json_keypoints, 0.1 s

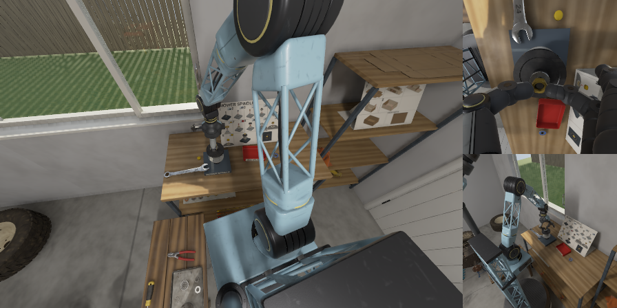R 575 83 191, -1 -1 -100, 96 -27 0, 16, tips 0 -21 158, 30 95 176, 0 18 161, -30 97 175. Camera 10 179 854, 57 -20 -80, -33 -94 0
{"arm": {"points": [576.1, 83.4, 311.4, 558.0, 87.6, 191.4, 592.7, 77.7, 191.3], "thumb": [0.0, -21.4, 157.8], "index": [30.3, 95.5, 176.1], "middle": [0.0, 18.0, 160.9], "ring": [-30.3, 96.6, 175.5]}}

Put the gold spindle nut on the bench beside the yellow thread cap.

{"arm": {"points": [575.8, 83.5, 315.2, 564.6, 85.8, 195.3, 585.0, 80.0, 195.2], "thumb": [0.0, -16.6, 155.0], "index": [30.3, 95.2, 176.3], "middle": [0.0, 7.6, 155.8], "ring": [-30.3, 95.6, 175.9]}}
